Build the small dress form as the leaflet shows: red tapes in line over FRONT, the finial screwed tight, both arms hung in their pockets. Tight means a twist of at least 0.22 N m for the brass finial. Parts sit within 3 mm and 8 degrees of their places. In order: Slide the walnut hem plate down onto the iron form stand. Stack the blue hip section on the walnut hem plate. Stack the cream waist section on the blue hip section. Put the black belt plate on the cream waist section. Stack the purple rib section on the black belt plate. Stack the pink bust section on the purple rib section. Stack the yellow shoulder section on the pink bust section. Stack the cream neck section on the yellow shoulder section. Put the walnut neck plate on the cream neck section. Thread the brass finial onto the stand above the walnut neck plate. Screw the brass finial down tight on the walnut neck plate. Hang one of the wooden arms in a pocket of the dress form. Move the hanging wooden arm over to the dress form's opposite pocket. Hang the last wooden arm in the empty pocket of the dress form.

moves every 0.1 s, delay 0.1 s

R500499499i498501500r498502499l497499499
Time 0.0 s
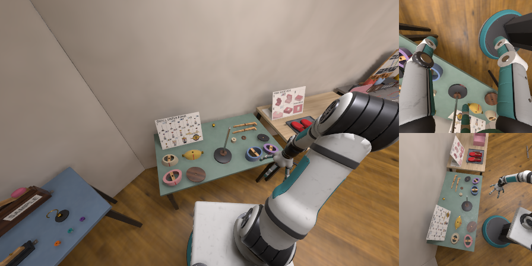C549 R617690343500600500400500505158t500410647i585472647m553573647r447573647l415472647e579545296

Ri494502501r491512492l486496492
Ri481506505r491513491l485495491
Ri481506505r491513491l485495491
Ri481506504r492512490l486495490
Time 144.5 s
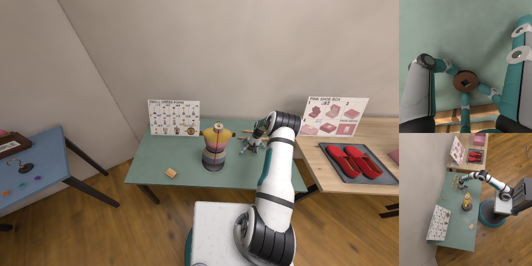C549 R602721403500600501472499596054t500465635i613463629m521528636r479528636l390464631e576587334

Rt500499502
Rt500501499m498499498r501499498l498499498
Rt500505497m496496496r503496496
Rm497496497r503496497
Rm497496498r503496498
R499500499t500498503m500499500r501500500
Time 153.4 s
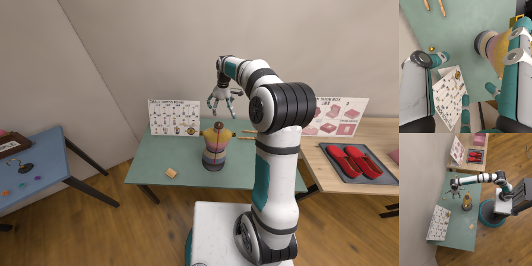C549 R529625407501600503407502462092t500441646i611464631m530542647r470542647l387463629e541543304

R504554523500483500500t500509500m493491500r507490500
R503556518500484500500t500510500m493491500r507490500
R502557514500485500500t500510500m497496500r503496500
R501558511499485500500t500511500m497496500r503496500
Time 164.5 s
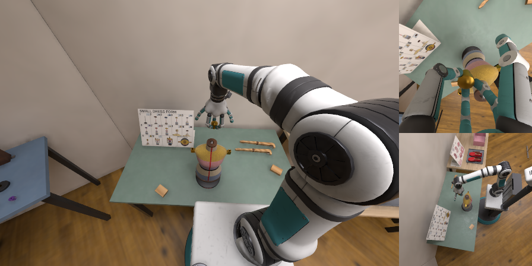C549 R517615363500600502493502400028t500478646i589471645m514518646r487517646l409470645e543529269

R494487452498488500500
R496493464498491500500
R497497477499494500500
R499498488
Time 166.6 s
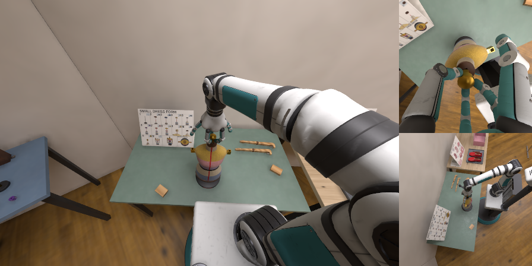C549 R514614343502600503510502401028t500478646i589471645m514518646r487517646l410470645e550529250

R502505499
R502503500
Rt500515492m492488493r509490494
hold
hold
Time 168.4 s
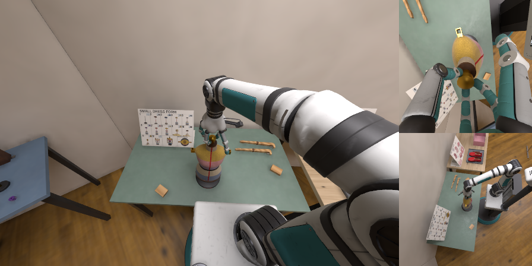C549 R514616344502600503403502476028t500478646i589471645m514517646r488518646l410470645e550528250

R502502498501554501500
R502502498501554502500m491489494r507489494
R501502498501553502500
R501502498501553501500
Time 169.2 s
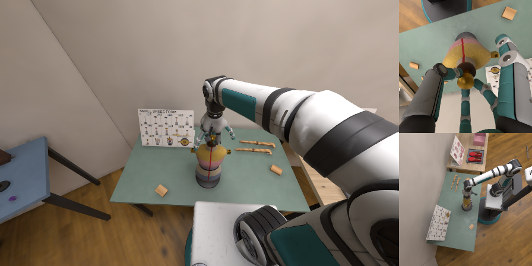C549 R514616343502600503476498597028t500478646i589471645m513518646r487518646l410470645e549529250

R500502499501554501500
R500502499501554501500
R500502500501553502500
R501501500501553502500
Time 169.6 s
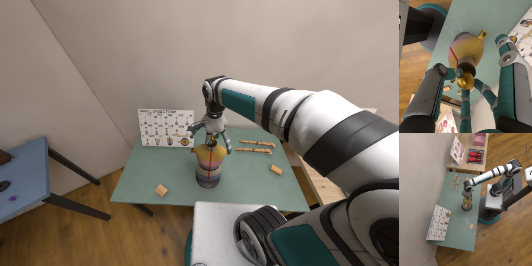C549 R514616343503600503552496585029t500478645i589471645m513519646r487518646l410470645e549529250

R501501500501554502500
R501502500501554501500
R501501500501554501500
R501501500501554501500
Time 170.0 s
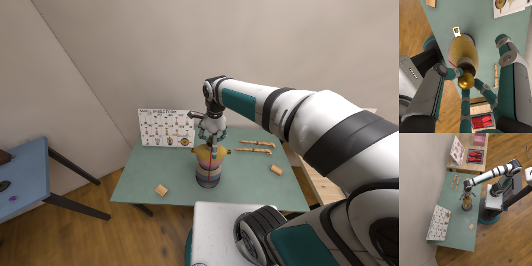C549 R514616343502600502597497524029t500478645i589471645m514518647r488518646l410470645e549528250

R501501500502554501500m490488493r508488493
R501501500502554501500
R501501500501550502500
R502501500501532501500
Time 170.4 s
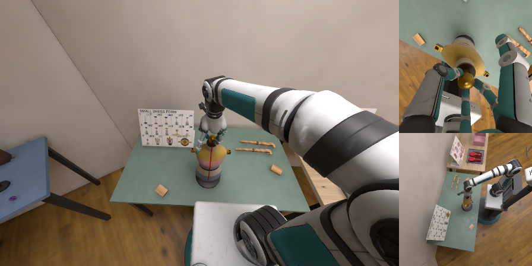C549 R514616343503600503586499448028t500478645i589471645m514518647r488518646l410470645e550528250

hold
R502501500500502500500
hold
Rt500511495m493491495r506492496
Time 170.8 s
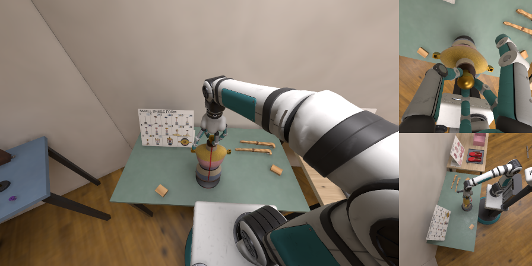C549 R514616343502600503574500433028t500478646i589471645m513518646r487518646l410470645e550528250

Rt500504498m498497498r502497498
R501502500500499500500t500499500m501500500r500501500
R501502500500498500500m500501500
R501501500500493500500m500501500r500501500
R501500500500476500500t500499500m501501500r500501500
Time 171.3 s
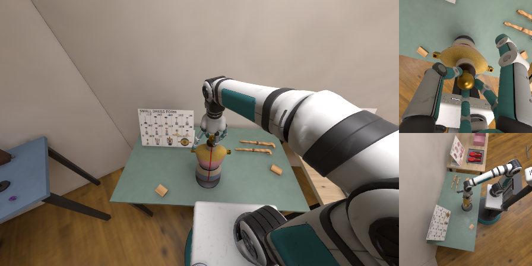C549 R514617343502600503576500435032t500476646i589471645m514520647r486519646l410470645e549528250

R501500500499458499500t500497500m502502500r498502500
R502500499499449499500m502502500r498503500
R501500499499448499500
R501499500499448499500i511497494m501502500l490497494
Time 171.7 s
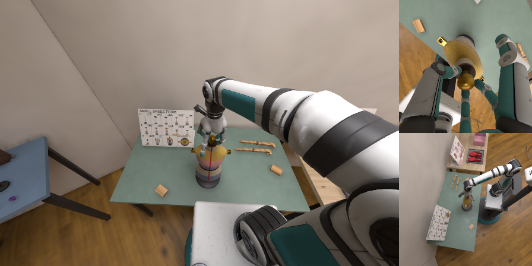C549 R514617343502600503600498491037t500473646i589471645m516522647r485521646l410470645e549528250

R501499500499447498500t500499500i513496492m501501500r499501500l484495490
R502499500499447498500i516495490l484495489
R502499499499448499500i512496491l489497492
R501500499498448499500i510497493l492498493
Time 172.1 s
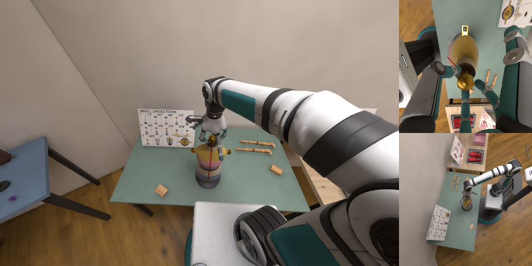C549 R514617343503600503577496563040t500472646i604466637m517523647r484523647l394466635e549528250

R501500499498447499500i507498494
R501500500499447499500
R501499500499448499500l496498496
R501499499499448499500l496498496
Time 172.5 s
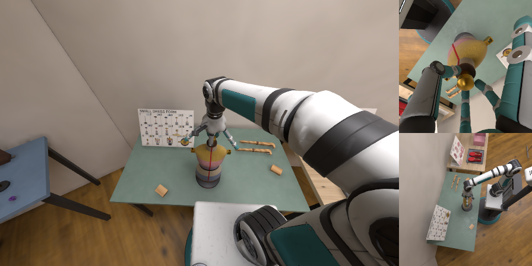C549 R514617343502600503511497599040t500472646i612464630m517523647r484523647l391465633e549528250

R501499499499448499500t500499501
R502499500499447498500
R502500500499447498500
R501500500499448499500
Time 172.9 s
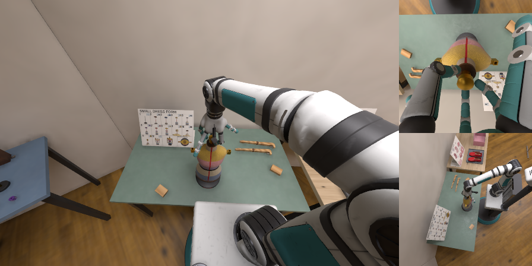C549 R514617343502600503438500578041t500471647i612464629m517523647r484523647l389464631e549528250

R501499499499448499500
R501499499499448499500
R501500499499447499500
R501500500499447498500
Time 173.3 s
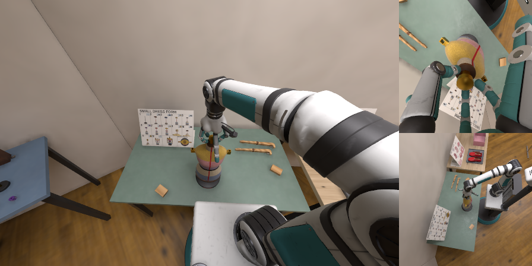C549 R514617343502600503400502502041t500471647i612464629m517523647r484523647l389464631e549528250

R502499500499448498500
R501499499499448499500
R501499499499448499500
R501499499499448499500
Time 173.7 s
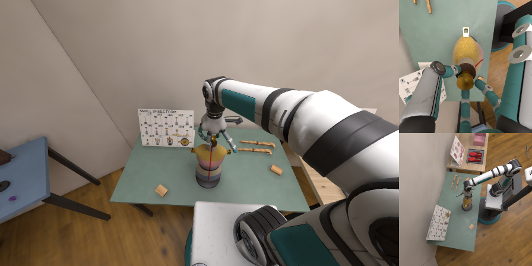C549 R514617343502600503421503439041t500471647i612464629m517523647r484523647l389464631e549528250

R501499500499447499500
R502500500499447499500
R502500500499451499500
R501499499500469499500
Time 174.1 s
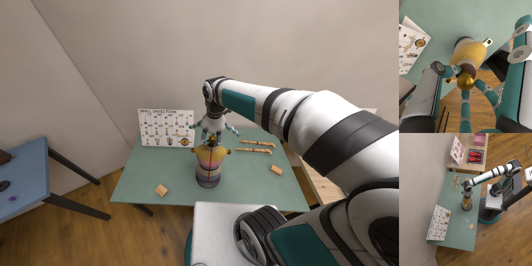C549 R514617343502600502486503401041t500471647i612464629m517523647r484523647l389464631e549528250

R501499499
R502499499500499500500
hold
Rt500503500m499498500r501499500
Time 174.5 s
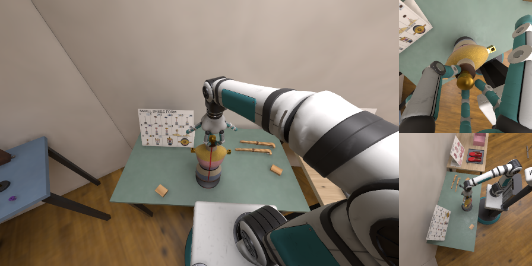C549 R514617343502600503504503400041t500471647i612464629m517523647r484523647l389464631e549528250

Rt500506500m497495500r503496500
R501500500500501500500t500506500r505493500
R501500499500503500500t500506500m496496500r503496500
R501499499500507500500t500501500m496496500
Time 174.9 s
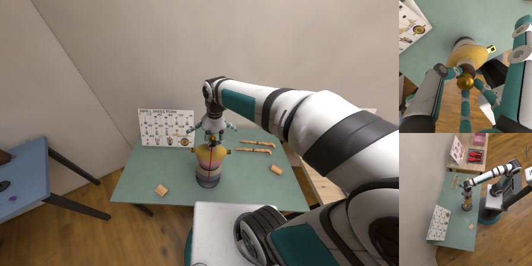C549 R514617343502600503503502400031t500476647i612464629m514519647r486519647l389464631e549528250

R501499499501524501500t500505497m497497498r502497498l499500499
R501500500501542502500t500511494i496501504m495493495r505492495l501501501
R501500500501551502500t500516491i494502505m492490493r508488493l504502504
R501499499501553501500t500518491i494502505m491488493r508487493l506502505
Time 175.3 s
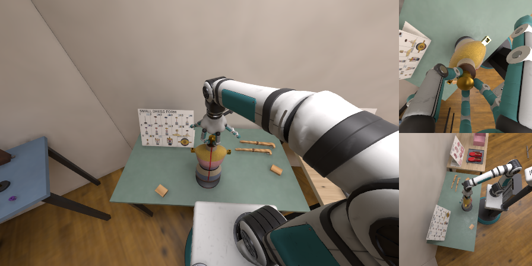C549 R514617343502600503461503408029t500477647i611464631m514518647r487518646l391465632e549528250

R501498499501553501500t500517491i494502505m491489493l506502505
R501498499501553501500i494502505l506502504
R501498499501553502500i494502505l505501503
R501498499502553502500i494502504l504501503
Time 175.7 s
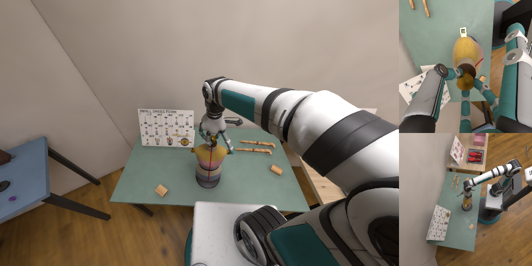C549 R514617343502600502404503472028t500478646i603467638m513517646r487518646l399467639e549528250

R501498499502554501500i495501503l506502504
R501498499501553501500
R501498499501553502500i496501502l502501501
R501498499501553502500i496502502r508487492l501500500
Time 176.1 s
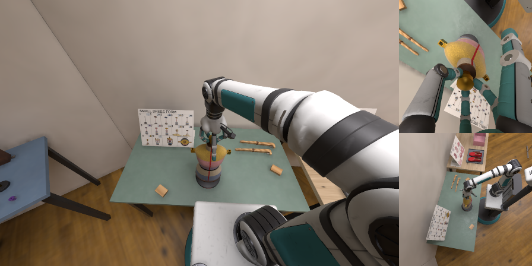C549 R514617343503600503408502539028t500478646i598468641m513518646r487518647l404469642e549528250

R501498499501553502500i496502502l502500501
R501498499501553502500i495502502l503501502
R501498499502553501500
R501498499502553501500t500516492i496501502
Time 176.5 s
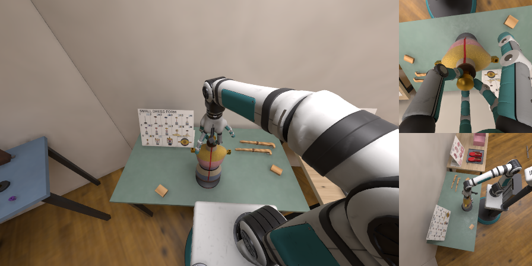C549 R514617343502600502463499593028t500478646i592470644m513518646r487518647l406469643e549528250

R501498499502553502500
R502498499501553502500m492488493r509487492l499500499
R502498499501553502500
R501498499502553501500
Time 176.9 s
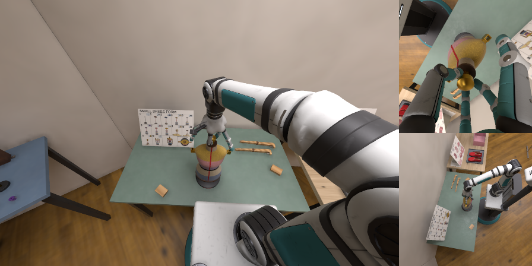C549 R514617343502600502539497592028t500479646i589471645m513518647r487518647l407470644e549528250

R501498499502553501500l502500501
R501498499501553501500
R501498499501554502500
R501498499502553501500
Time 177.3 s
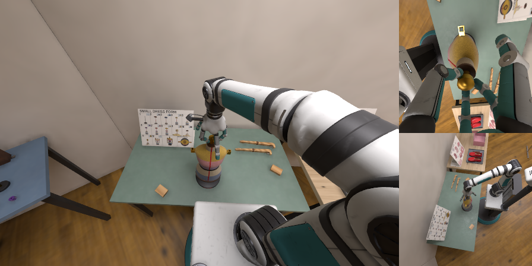C549 R514617343502600502593497537028t500479646i589471645m514518647r487518647l408470644e549528251

R501497499502553501500
R501498499501553501500
R501498499501553502500
R501498499502550501500
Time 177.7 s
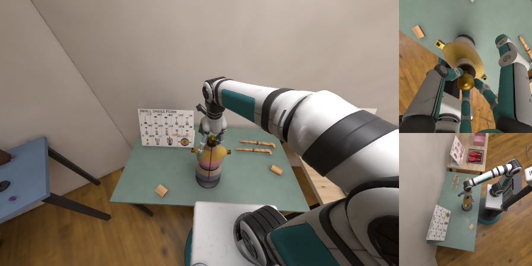C549 R514617343502600502592499461028t500479646i589471645m514518647r488518647l408470644e549528250

R501497499501532501500
hold
Rt500513493m491490493r506488493
Rt500511495m493492495r504489495l501501500
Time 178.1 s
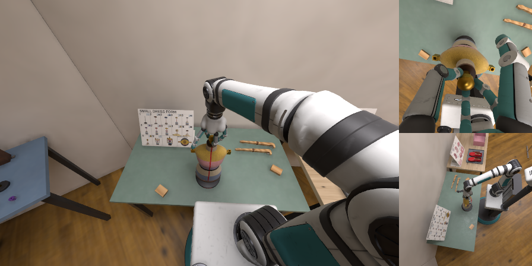C549 R514617343502600502571500429028t500478646i589471645m514518647r488518647l408470644e549528250

hold
R501498499t500511495
Rt500506497m496495497r503495497
Rt500500499m500499500r501500500l499499500
R501498499500498499500t500499500m501500500r500501500
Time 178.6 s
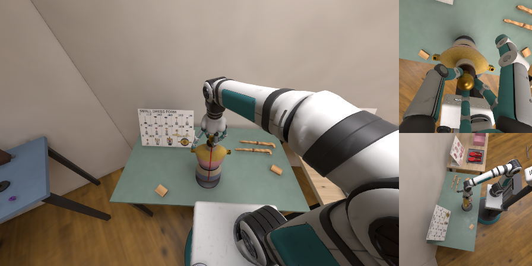C549 R514617343502600503571501430030t500477647i589471645m514519647r487519647l409471644e549528250

R501498499500497499500m500501500
R501499499500485500500t500500499m500501499r499500499
R502499499499466500500t500499499m500501499r499501499
R502499499499452499500t500495499i502499499m503504499r497504499l499500499
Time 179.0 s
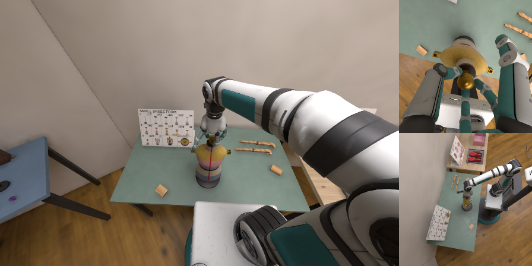C549 R514617343502600503582500442033t500476647i589471645m514520647r486519647l408470644e549528250

R501500500499448499500t500495500i512496493l489497493
R501500500499447499500i516495491m502502500r498503500l487496492
R502499500499447498500t500499500i516495490l487496491
R502499499499447498500i512496491l489496491
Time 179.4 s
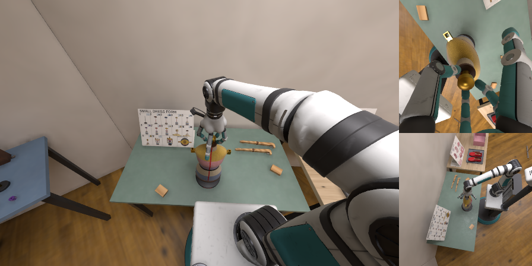C549 R514617343502600503599498515042t500471646i602467638m517523646r483523646l398467638e549528250

R501499499499447499500l491497493
R501499499499447499500i504499496
R501499500499447499500i503499497l497499497
R501500500498447499500i503499497
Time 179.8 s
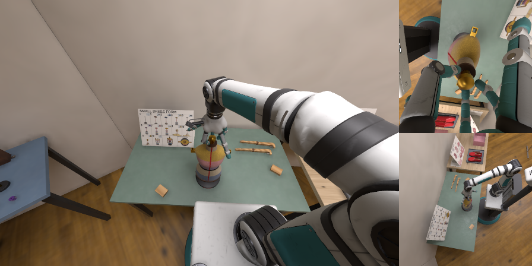C549 R514617343502600503559496581041t500471646i610464632m517523646r483523646l388464630e550529250

R501500500498447498500l499500499
R501499499499447498500
R501499499499448499500i503499497
R502499499499448499500
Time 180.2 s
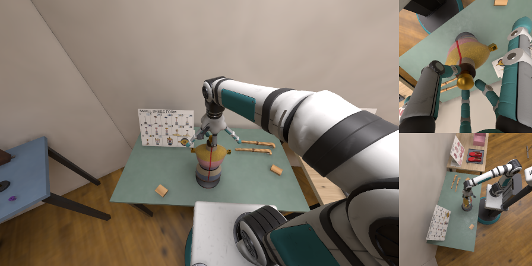C549 R514617343502600503484498599041t500471646i611464631m517523646r483523646l387463629e549528250

R502500500499447499500
R501500500499447499500
R501499500499447499500
R501499499499447498500
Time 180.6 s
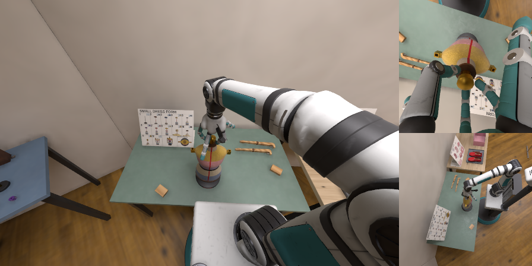C549 R514617343502600503419500559041t500471646i611464631m517523646r483523646l387463629e549528250

R501499499499447498500
R501499499499447499500
R501499500499447499500
R502500500499447499500
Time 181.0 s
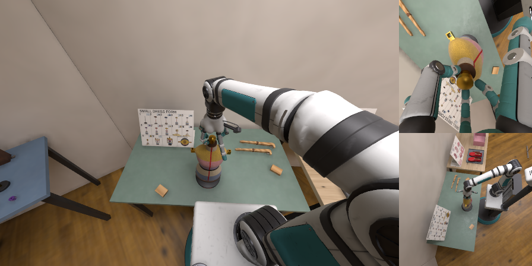C549 R514617343502600503401502485041t500471646i611464631m517523646r483523646l387463629e549528250

R501500499499447498500
R501499499499448498500
R501499499499448499500
R502499500499447499500
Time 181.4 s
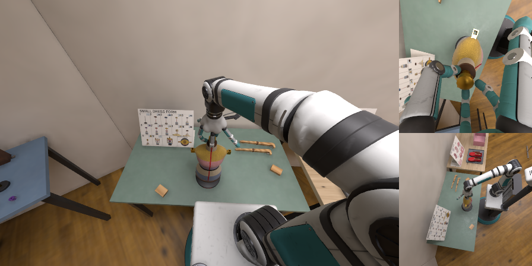C549 R514617343503600503441504420041t500471646i611464631m517523646r483523646l387463629e549528250

R502499500499447499500
R501499499499459499500
R501500499500480500500
R501500499500494500500
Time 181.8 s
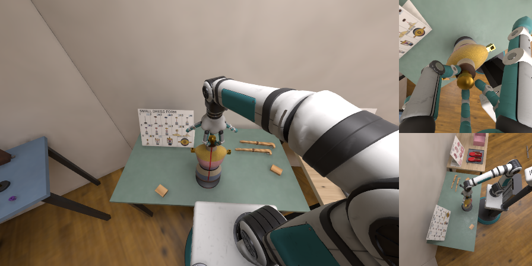C549 R514617343502600503502502400041t500471646i611464631m517523646r483523646l387463629e549528250

hold
R501499500
R501499500500501500500t500502500m498498500r501498500
Rt500506500m496495500r503495500
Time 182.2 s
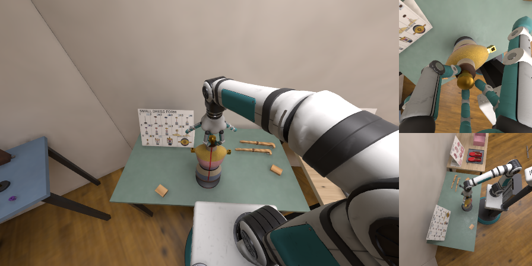C549 R514617343502600503504502400041t500472646i611464631m517523647r483523646l387463629e549528250

R502499499500502500500t500509500m494492500r505493500
R502499499500504500500m497496500r503497500
R501500499501515501500t500499500m500500499r503496500
R501500500501534501500t500505497i501500499m497495497r503496498l501500501
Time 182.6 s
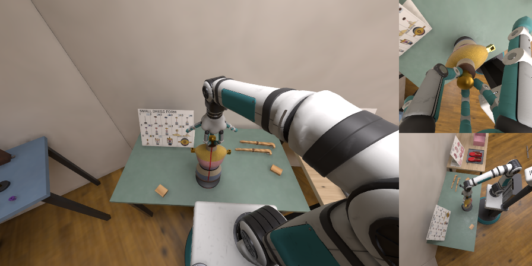C549 R514617343503600503499503400031t500477647i611464631m514519648r486519647l387463629e549528250

R501500500501548501500t500512494i498501502m492491494r505492495l505502504
R501499500501552502500t500517491i495502504m490488493r507488493l506502505
R501499500501553502500i493502505l506502505
R501499499501553501500i494502505m491488493r506488493l506502505
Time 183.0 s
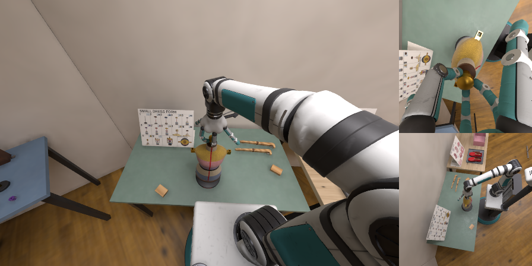C549 R514617343502600503435503424028t500478646i606466635m513518646r488518646l392465633e549528250

R501499499501553501500i497501502l506502505
R501499500502553501500i499500501r507488493l506502504
R502498500502553502500l506502504
R502498499501553502500i497501502l507502504
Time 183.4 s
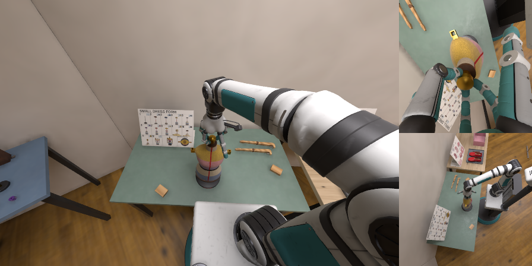C549 R514617343503600503400503492028t500478646i601467639m513518646r487518646l399467638e549528250

R501499499501553502500i498501501l507502504
R501499500501553501500l507502504
R501498499501553501500i498500501l506502503
R501498499501553501500i496501502l505502503
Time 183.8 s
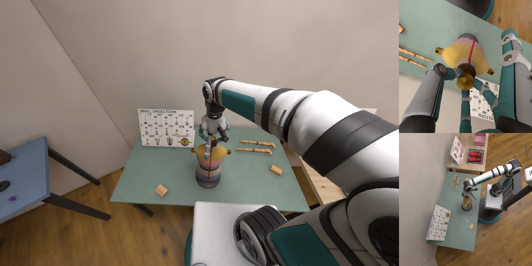C549 R514617343503600502430500572028t500478646i598468641m513518646r487518646l408470643e549528251

R502498499502553502500
R502498499502553502500
R501498499502553502500i497501502m492488493r507487492
R501498499501553501500
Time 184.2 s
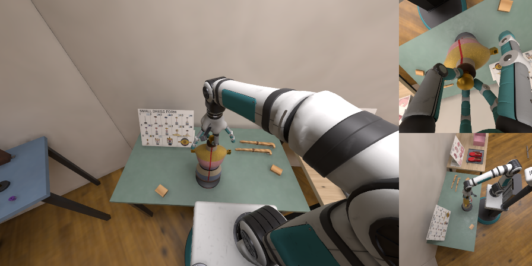C549 R514617343502600503501497600028t500478646i594469643m513518646r487519646l411471645e550528250

R501498499501553501500
R501498499501554501500
R501498499502554501500
R501498499502553501500
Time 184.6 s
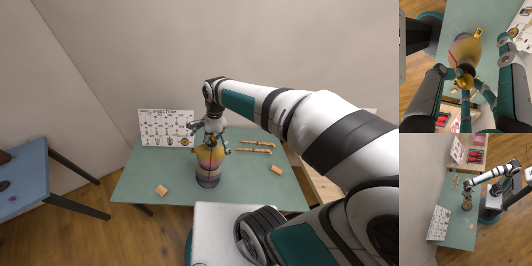C549 R514617343502600502565497576028t500478646i592470644m513518646r487519646l411471645e549528251

R501498499502553501500
R501498499502553502500
R501498499502553502500
R501498499501553501500
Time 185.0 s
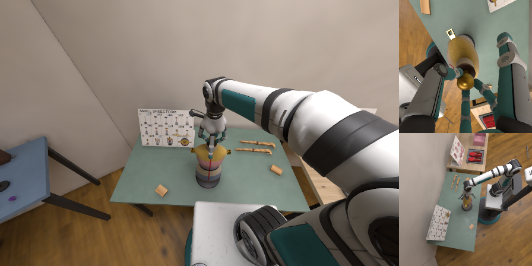C549 R514617343502600503600498508028t500478646i592470644m513518647r487519646l411471645e549528250

R501498499501553501500
R501498499501553501500
R501498499501541501500t500514493i501500499r506486492
R501498499501520500500
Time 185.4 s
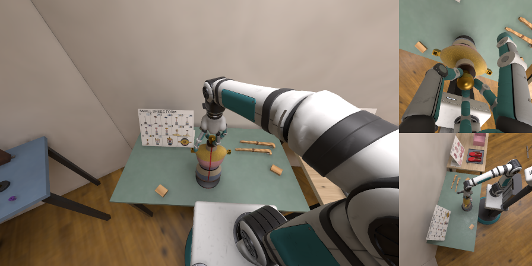C549 R514617343502600502577500436028t500478646i592470644m513518647r487518646l411471645e549528250

hold
R501498499500501500500t500512494i498501501m493490494r505488493
Rt500510496i497501501m494491496r504490495
hold
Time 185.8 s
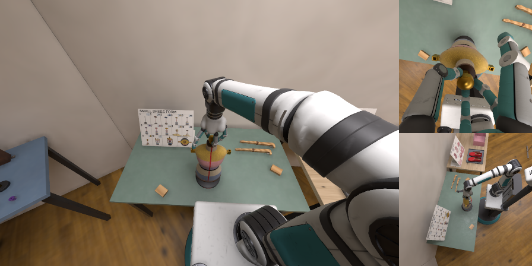C549 R514617343502600503570500429029t500478646i592470644m513518647r487518646l411471645e549528250

Ri498501501
Rt500508496i499500500m496493496r503492496
R501498499500499500500t500503499i501500500m499498499r501497499
R501498499500498500500t500499500m500501500r500501500
R501499499500497500500
R501499499500493500500t500499499m500500499r500501499
